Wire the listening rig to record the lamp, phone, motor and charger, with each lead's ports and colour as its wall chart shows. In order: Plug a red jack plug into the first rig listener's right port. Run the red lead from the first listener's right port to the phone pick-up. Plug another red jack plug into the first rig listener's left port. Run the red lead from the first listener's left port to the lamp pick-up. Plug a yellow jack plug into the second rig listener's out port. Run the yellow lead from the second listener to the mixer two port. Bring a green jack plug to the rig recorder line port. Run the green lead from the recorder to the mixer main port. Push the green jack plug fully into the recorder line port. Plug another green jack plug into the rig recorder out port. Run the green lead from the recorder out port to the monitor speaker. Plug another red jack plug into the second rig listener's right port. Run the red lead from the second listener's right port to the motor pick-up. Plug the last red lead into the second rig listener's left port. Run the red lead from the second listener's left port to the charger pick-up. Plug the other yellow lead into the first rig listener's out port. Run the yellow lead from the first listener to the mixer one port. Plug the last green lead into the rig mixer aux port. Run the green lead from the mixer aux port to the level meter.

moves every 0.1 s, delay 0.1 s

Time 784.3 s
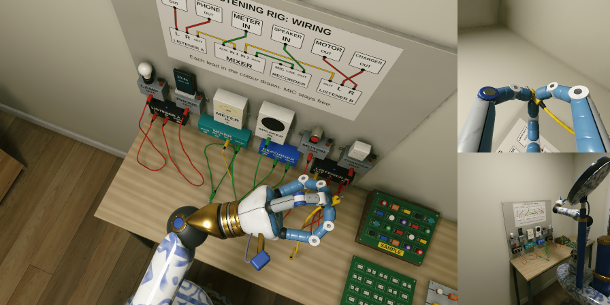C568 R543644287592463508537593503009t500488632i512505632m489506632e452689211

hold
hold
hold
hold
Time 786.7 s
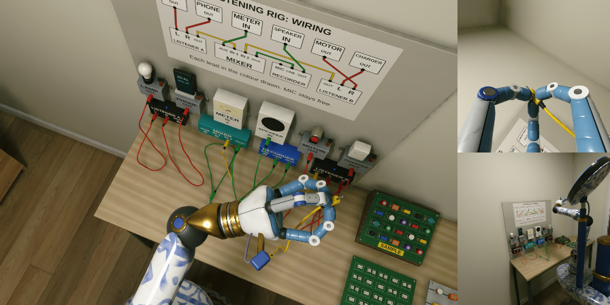C568 R543644287592463508537593503009t500488632i512505631m489506632e452689211

hold
hold
hold
hold
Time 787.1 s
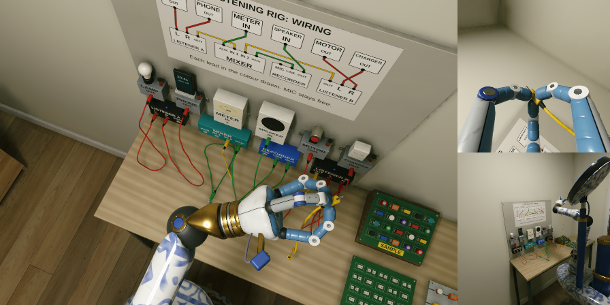C568 R543644287592463508537593503009t500488632i512505631m489506632e452689211

hold
hold
hold
hold
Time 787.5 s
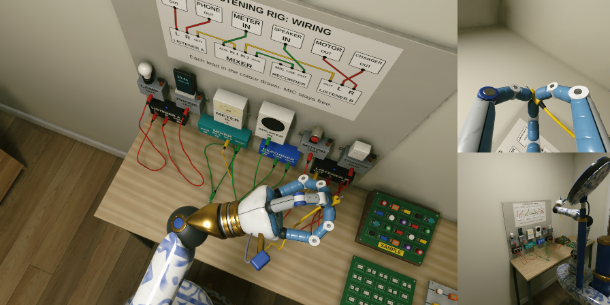C568 R543644287592463508537593503009t500488632i512505631m489506632e452689211

hold
hold
hold
hold
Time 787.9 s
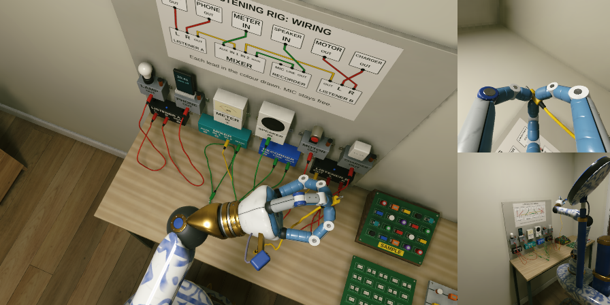C568 R543644287592463508537593503009t500488632i512505631m489506632e452689211

hold
hold
Ri482499488m517497487
hold
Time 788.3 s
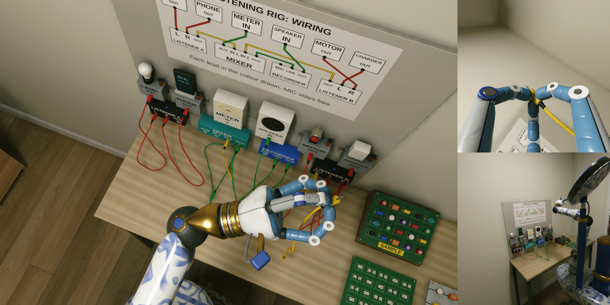C568 R543644287592463508537593503009t500488632i512505632m489506632e452689211

hold
Rt500501500
hold
hold
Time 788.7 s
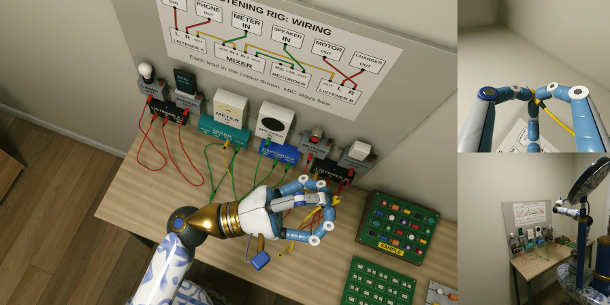C568 R543644287592463508537593503009t500488632i512505632m489506632e452689211

hold
hold
hold
hold
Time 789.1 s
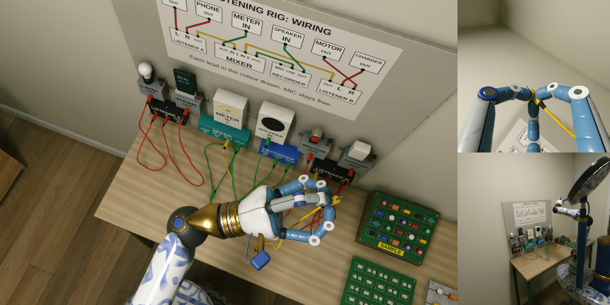C568 R543644287592463508537593503009t500488632i512505632m489506632e452689211

hold
hold
hold
hold
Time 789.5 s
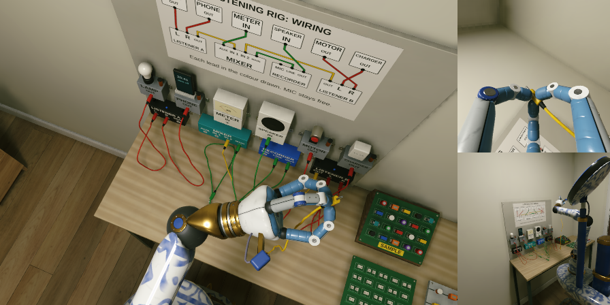C568 R543644287592463508537593503009t500488632i512505632m489506632e452689211

hold
hold
hold
hold
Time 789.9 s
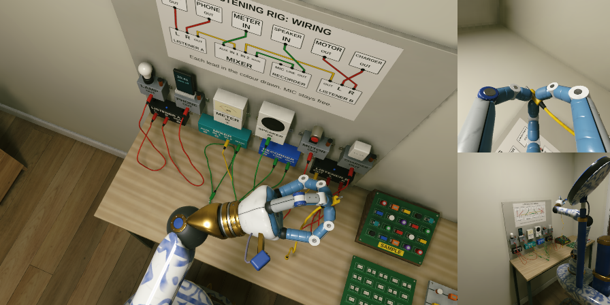C568 R543644287592463508537593503009t500488632i512505632m489506632e452689211

hold
hold
hold
hold
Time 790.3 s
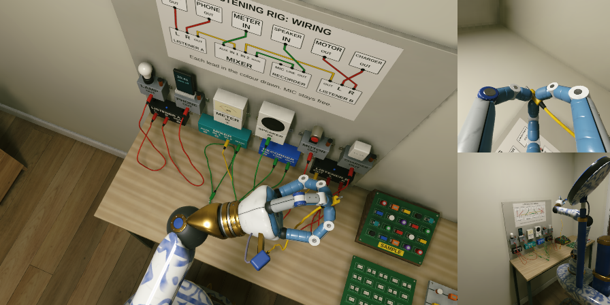C568 R543644287592463508537593503009t500488632i512505632m489506632e452689211

hold
hold
hold
hold
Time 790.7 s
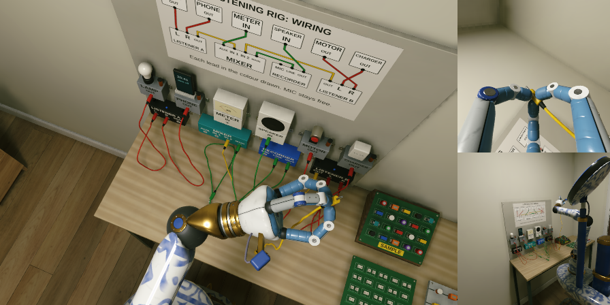C568 R543644287592463508537593503009t500488632i512505632m489506632e452689211

hold
Re504500498
Re510500496
Re513500495
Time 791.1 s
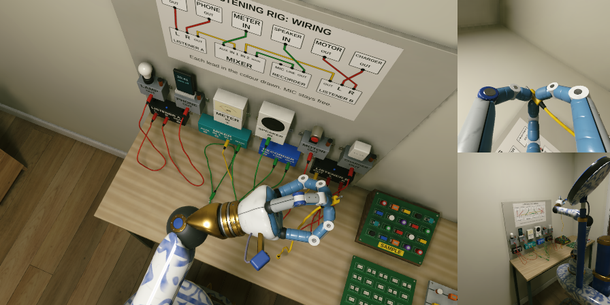C568 R543644287592463508537593503009t500488632i512505632m489506632e452689211

Re513499495
R498499500500499500500e511500494
R489500501500497500500e504502491
R479500501500496500500e498503488
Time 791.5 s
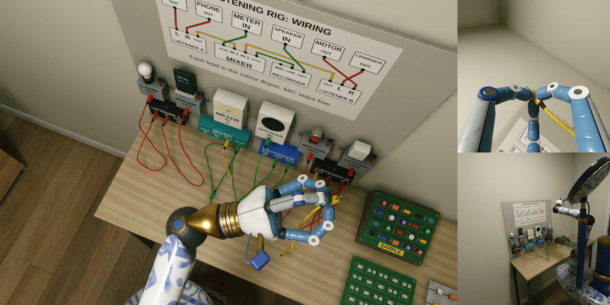C568 R542644288592463509537593503009t500488632i512505632m489506632e457689209

R475499502500495500500
R477499502500494500500
R477500503500494500500
R476501502500494500500
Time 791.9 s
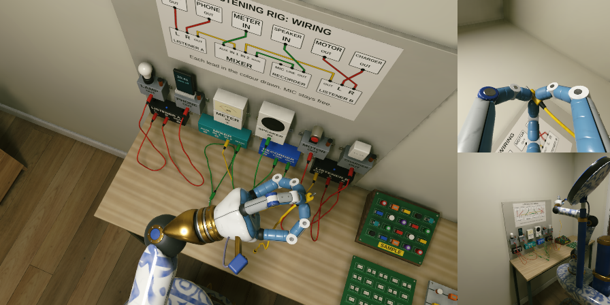C568 R532644289591462516537593506009t500488632i512505632m489506632e456690203

R477504502500494500500
R477507502500493500500
R477510503500493500500
R476514503500493501500i483499488
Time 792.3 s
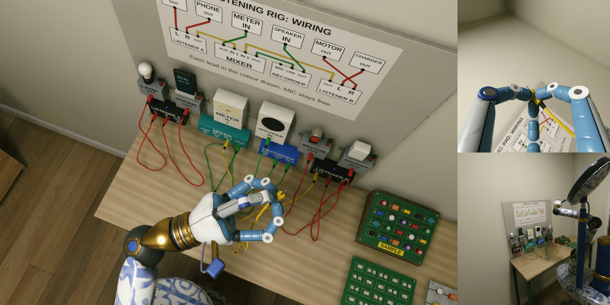C568 R521646290589462525536593510009t500488632i512505632m489506632e455692197

R477519503500492501500
R477524503500492500500
R477529502500492500500e512507484
R478530504500492501500e521505486
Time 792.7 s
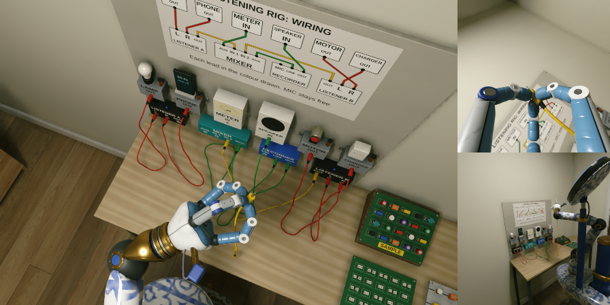C568 R510656292585462535535592515009t500488632i512505632m489506632e455695191

R482527509499492501500e515502493
R482524513498492500500e507501497
R480524514497491501500e510501498
R477525515494490502500e513501497
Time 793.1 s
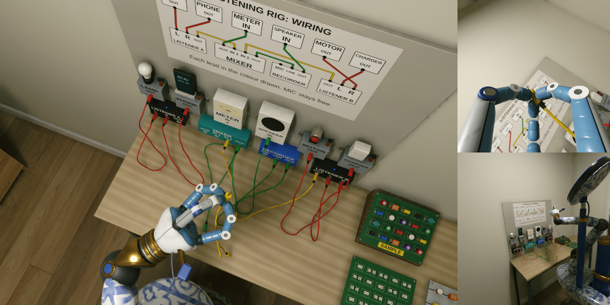C568 R501668296580463547533593518009t500488632i512505632m489506632e461697186

R471530518491488502500e511501498
R465535521488487502500
R462537523486487503500
R462538524485488503500
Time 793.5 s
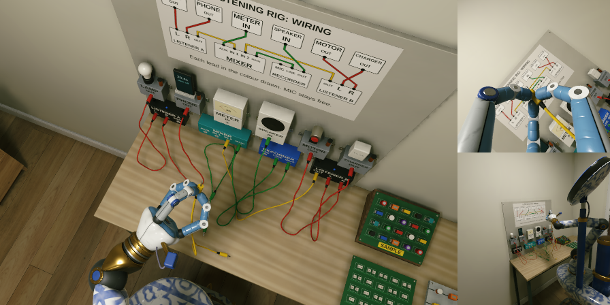C568 R487682305571473565528596509009t500488632i512505632m489506632e465697186

R461539524484489502500
R461539524484490501500
R461538524483491500500
R461538525483493500500e502487533
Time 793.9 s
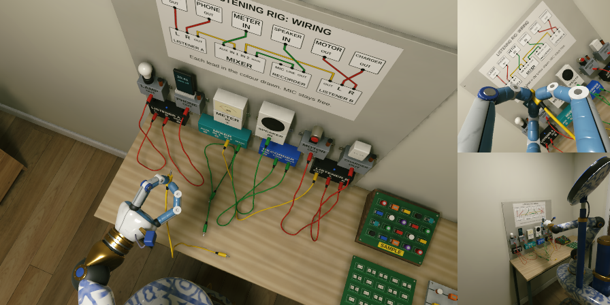C568 R470700316560492579525596491009t500488632i512505632m489506632e467694192

R461539525483494500500e501487540
R462540526483494500500e495488542
R466541527484496499500
R471543529484498499500
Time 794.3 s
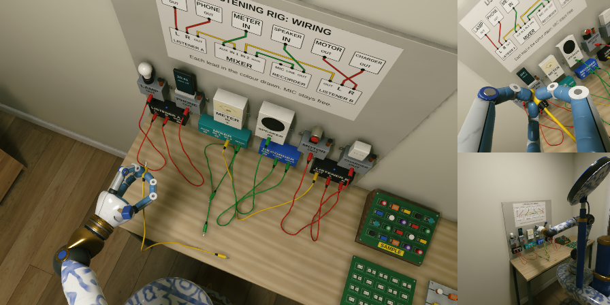C568 R452718327554512583528591469009t500488632i512505632m489506632e466688209

R478546533484500500500
R487548535484502501500
R496548536485504501500
R502548537487505502500
